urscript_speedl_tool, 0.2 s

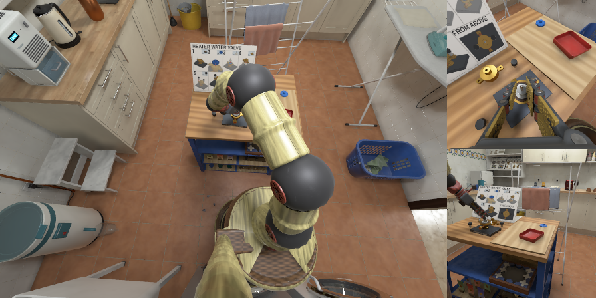R 81 839 644, 44 77 47, 73 0 -68, 24. Camera 956, 0 91 41, 100 0 0

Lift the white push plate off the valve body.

speedl(in_tool([0.001, 0.003, -0.002, 0.00, 0.00, 0.00]), a=5)
rq_move(255)
